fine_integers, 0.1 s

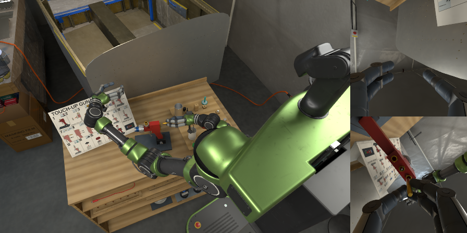R 557 112 1081, 40 91 0, -79 35 50, 0, tips 0 -7 146, 12 10 147, -12 3 145. L 792 285 1248, 42 -90 -11, 91 42 -4, 51, tips 0 34 145, 12 -33 146, -12 -34 146. Base. Camera -84 457 2066, 52 -32 -79, -53 -85 -1
55720,11241,108107,-5396,16437,12867,0,0,-739,14554,1152,1003,14654,-1151,336,14483,79170,28462,124833,9178,14987,-8753,5056,0,3412,14496,1151,-3335,14626,-1152,-3373,14630,0,0,0

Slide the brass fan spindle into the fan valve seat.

55764,11425,108135,-5490,16330,13074,0,0,-235,14366,1151,202,14348,-1151,294,14452,79156,28465,124843,9178,14989,-8754,5051,0,3376,14503,1151,-3366,14631,-1151,-3337,14636,3,0,-2
